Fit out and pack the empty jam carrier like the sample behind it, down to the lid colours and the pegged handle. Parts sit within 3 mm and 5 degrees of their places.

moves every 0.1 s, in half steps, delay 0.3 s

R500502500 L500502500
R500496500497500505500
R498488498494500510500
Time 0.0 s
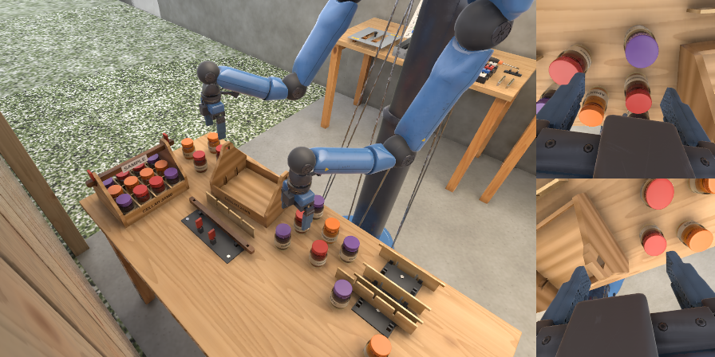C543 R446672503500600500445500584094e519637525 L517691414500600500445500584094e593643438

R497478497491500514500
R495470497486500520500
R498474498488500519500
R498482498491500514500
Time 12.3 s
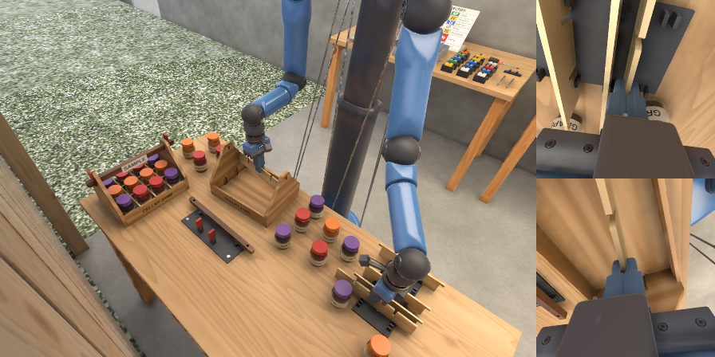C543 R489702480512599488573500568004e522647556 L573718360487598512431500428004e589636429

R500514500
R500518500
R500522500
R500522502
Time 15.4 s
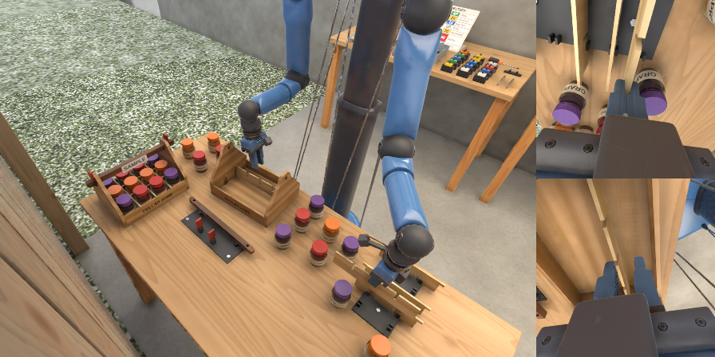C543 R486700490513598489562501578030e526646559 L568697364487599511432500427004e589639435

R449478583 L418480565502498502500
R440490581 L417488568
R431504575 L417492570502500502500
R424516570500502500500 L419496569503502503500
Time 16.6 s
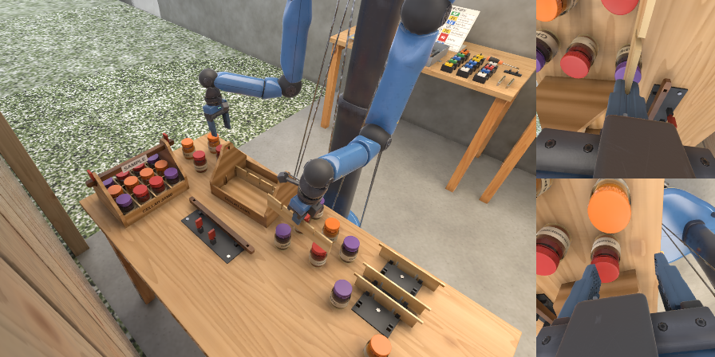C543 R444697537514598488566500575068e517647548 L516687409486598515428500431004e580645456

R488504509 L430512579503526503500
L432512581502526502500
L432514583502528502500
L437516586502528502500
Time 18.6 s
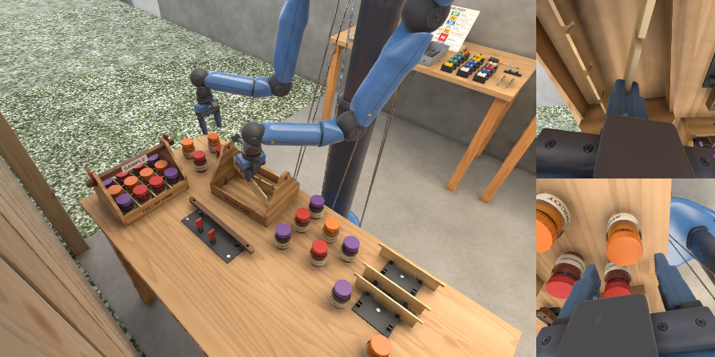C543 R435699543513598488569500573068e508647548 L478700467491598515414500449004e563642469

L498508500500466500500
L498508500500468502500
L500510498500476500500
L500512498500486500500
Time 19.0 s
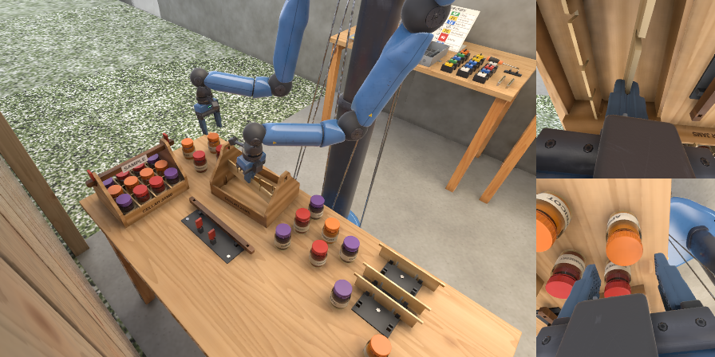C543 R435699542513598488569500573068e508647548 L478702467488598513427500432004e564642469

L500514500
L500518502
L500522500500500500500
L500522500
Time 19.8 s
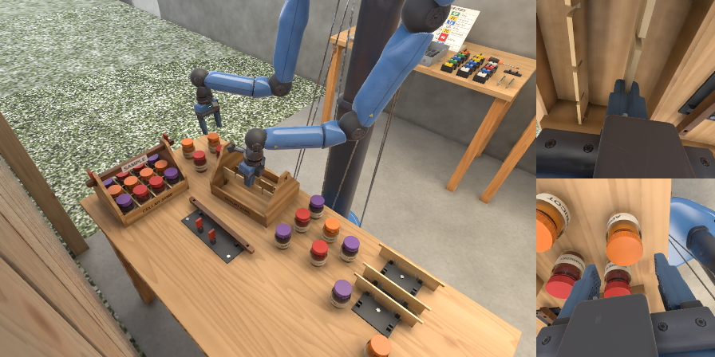C543 R435699543513598488569500573068e508647548 L478708467486598511439500421004e565642469

L500530500
L500524500
L500514500
hold
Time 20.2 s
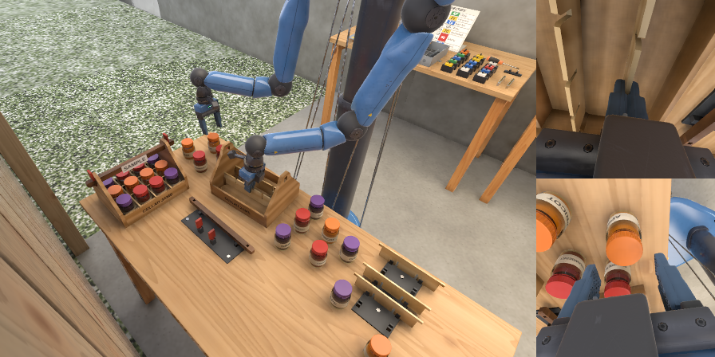C543 R435699543513598488569500573068e508647548 L478715467486598511438500421004e564642469

hold
L502502500500500500514
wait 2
L500502500
hold
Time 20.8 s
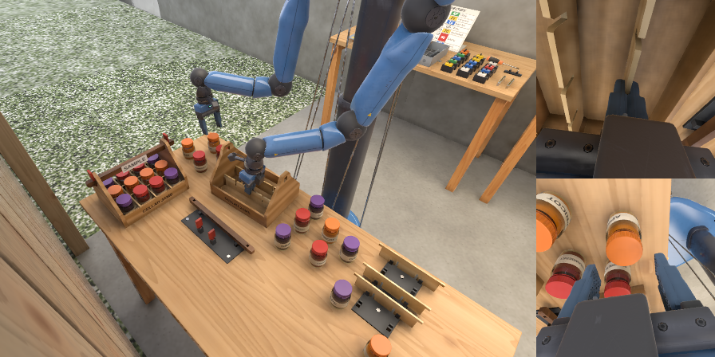C543 R435699543513598488569500573068e508647548 L478718467486598511438500421004e563642469

hold
L500492500
L500476500
L502462498
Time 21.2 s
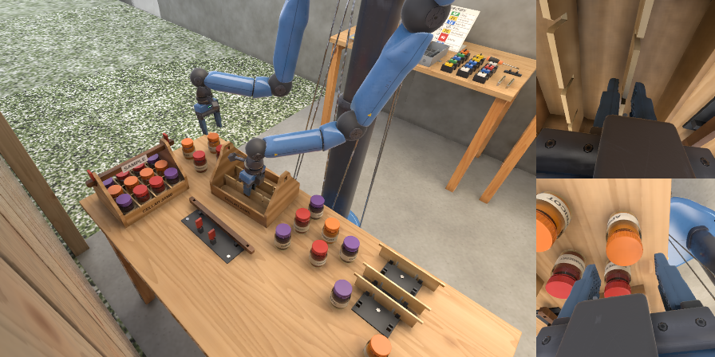C543 R435699542513598488569500573068e508647548 L478718467486598511438500421018e563642469

L504454491
L513448475497502497506
L524444452497502495500
L535444435497504495500
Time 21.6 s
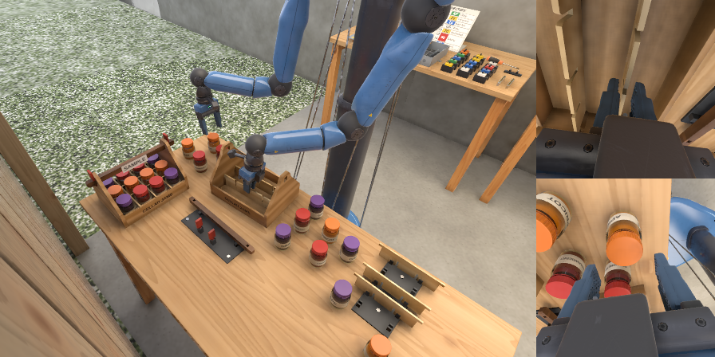C543 R435699542513598488569500573068e508647548 L478712467486598511438500421018e565642469

L543444427494504493500
L548448424494504493500
L555454424494504493500
L566466428494504493500
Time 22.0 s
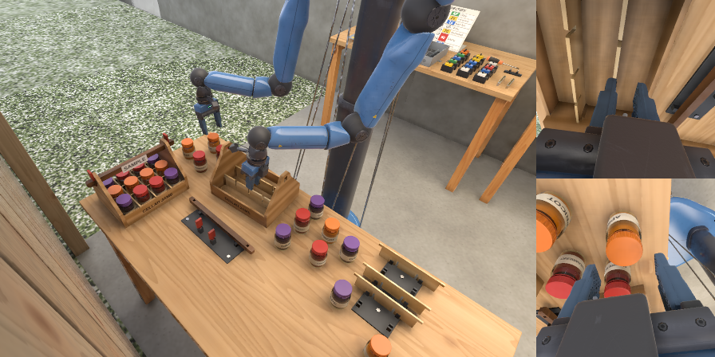C543 R435699543513598488569500573068e508647548 L483700457489599509437500422024e568643467

L575480434495504495500
L585496440497504495500
L593508448497504495500
L595516456
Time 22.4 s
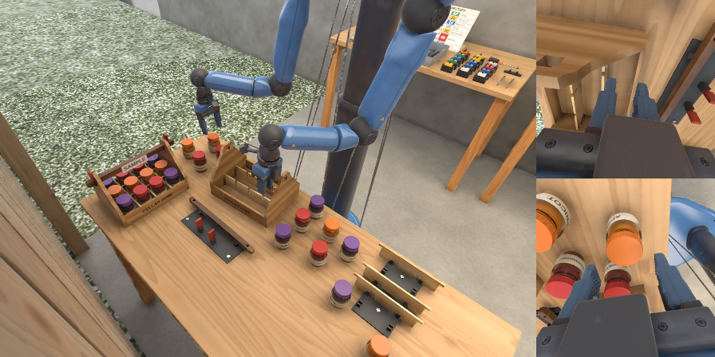C543 R435699542513598488569500573068e508647548 L495689441493600506435500424024e573645465

L596520460
L596522462498502498500
L596522462
L596522462497500497500
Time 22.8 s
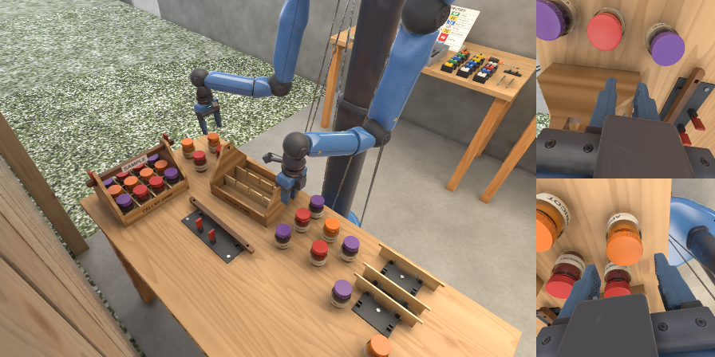C543 R435699542513598488569500573068e508647548 L515689429496600504433500426024e585647467

L596522460
L596520460498502498500
L596520460
L596520460
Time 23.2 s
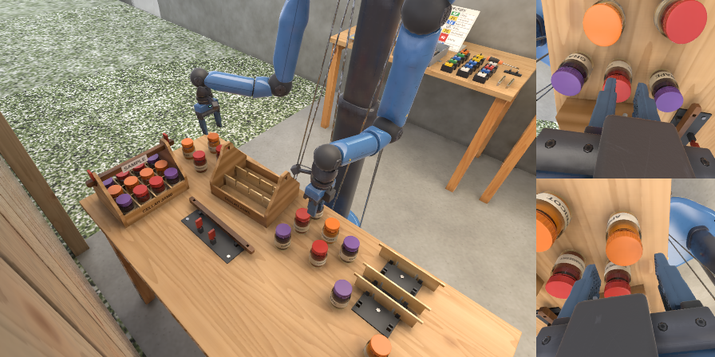C543 R436699543513598488569500573068e508647548 L536693420497600503433500426024e595647473

L596520460497500497500
L596522460
L596522460497502497500
L597520458
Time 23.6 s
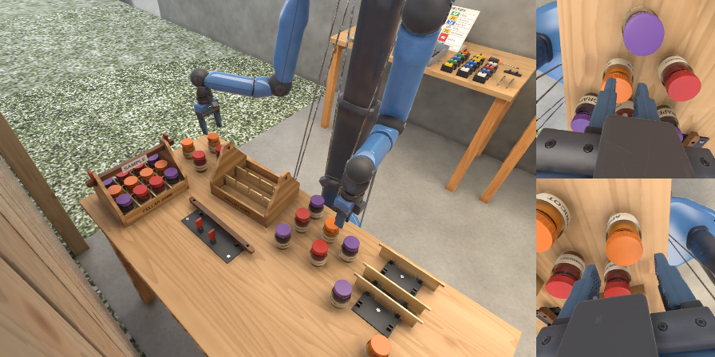C543 R436699543513598488569500573068e508647548 L558697412497600502432500427024e599647480

L595518458
L590518461
L578518466
L559514472497502497500
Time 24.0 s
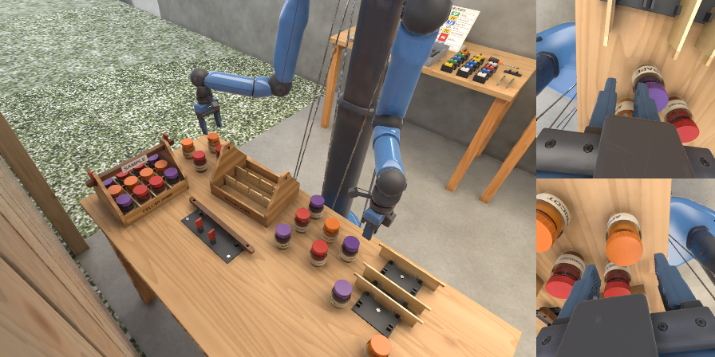C543 R435699543513598488569500573068e508647548 L579701403498600501431500427024e596647481

L539510483
L521506491
L507502496
L502502498
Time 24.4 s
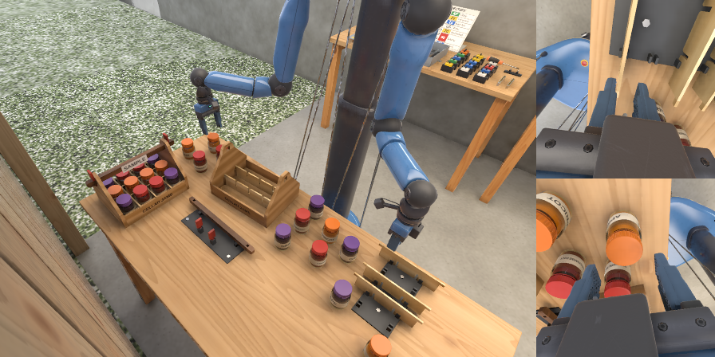C543 R436699542513598488569500573068e508647548 L596704396499600501431500428024e594647476

hold
hold
L508508492
L518516482
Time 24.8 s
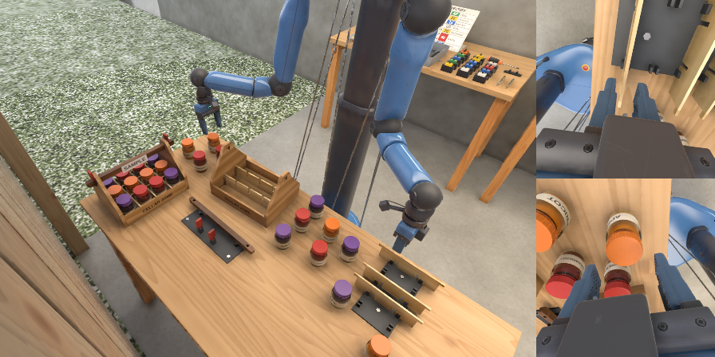C543 R435699543513598488569500573068e508647548 L599705395500600500431500428024e594647475

L529524473
L534530468
L530536471
L522536479
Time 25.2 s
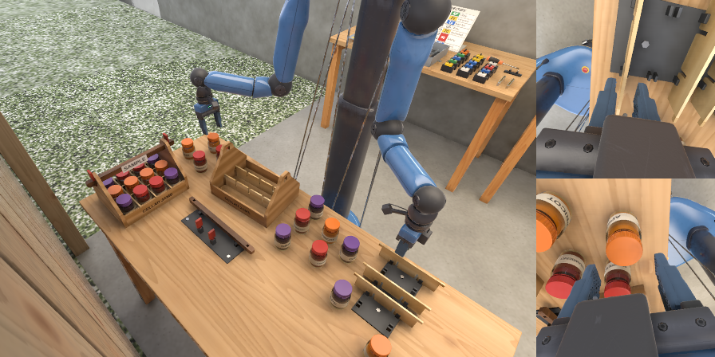C543 R435699543513598488569500573068e508647548 L601707392500600500431500428024e594647473

L514536489
L505534497
L500524498
L500516500
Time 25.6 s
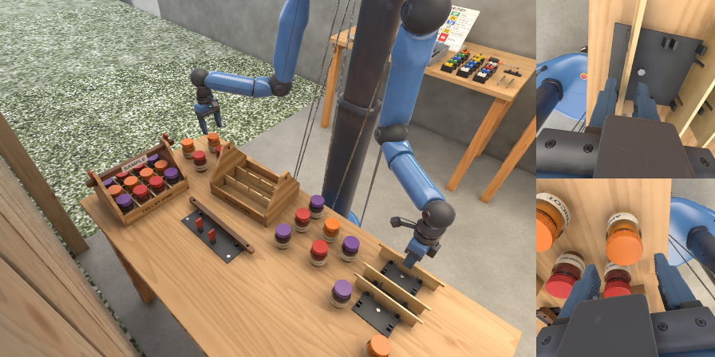C543 R436699542513598488569500573068e508647548 L607714386500600500431500428024e595647466

L500510500
hold
hold
L500500500500500500476
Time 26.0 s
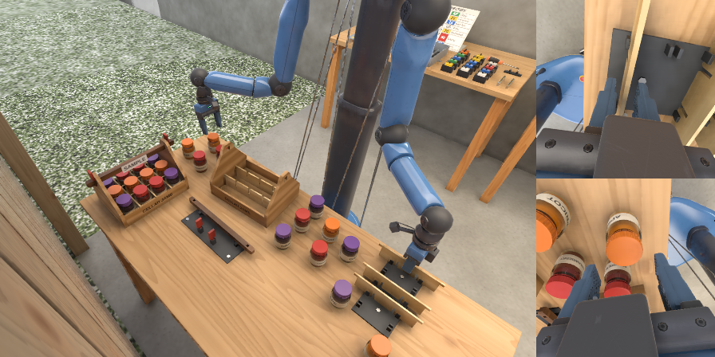C543 R435699543513598488569500573068e508647548 L608719386500600500431500428024e596647464

hold
L500502500
hold
hold
hold
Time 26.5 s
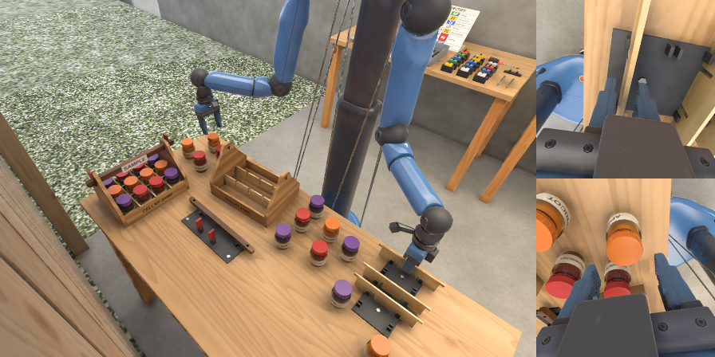C543 R436699542513598488569500573068e508647548 L608719386500600500431500428024e596647464

hold
hold
L500500500
L500484500
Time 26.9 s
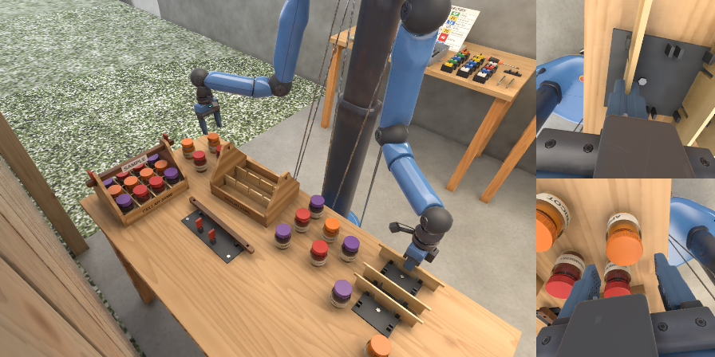C543 R436699542513598488569500573068e508647548 L608719386500600500431500428004e596647464

L498468500
L492456502500502500500
L478448503500504500500
L451446509500510500500
L425450515500516500500
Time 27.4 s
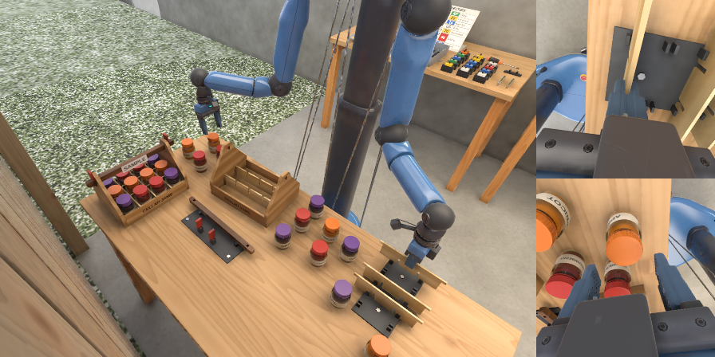C543 R436699542513598488569500573068e508647548 L607714386500600500431500428004e596647465

L410456518500520500500
L402460520500522502500
L398466521502522502500
L398470521502522502500
